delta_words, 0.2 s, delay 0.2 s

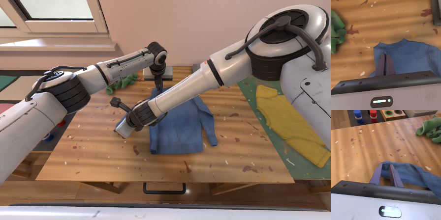R -202 467 289, -58 76 30, 46 0 89, 28. L -31 446 518, 0 94 34, 100 0 -1, 4. Base. Camera 1306, 0 77 64, 100 0 0

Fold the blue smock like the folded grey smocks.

R right 3 down 3 away 4 tipright 1 close 9 L right 0 open 2 B500500500
